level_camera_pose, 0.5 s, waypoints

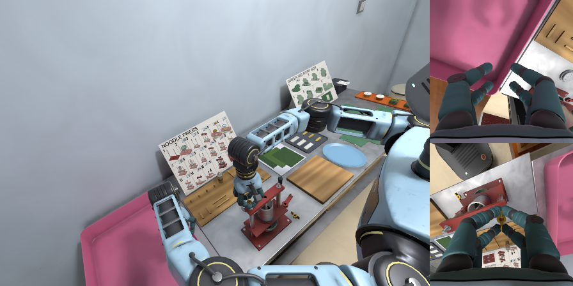R 14 583 418, -1 100 0, -96 -1 -27, 0, tips 19 -6 130, 19 7 131, -19 6 130, -19 -7 130. L -226 657 359, 0 100 0, 50 0 87, 28, tips 18 22 131, 19 -22 131, -19 -23 131, -19 23 131. Base. Camera 832, -11 61 79, 98 17 0
R503646354499600500404499473000t500500500i500500500m500500500r500500500 L443664340500600500550500587028t500500500i500500500m500500500r500500500 B500500500

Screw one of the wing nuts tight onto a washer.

R504646354499600500404499473000t500526482i500461465m500462467r500538468 L443664340500600500550500587029
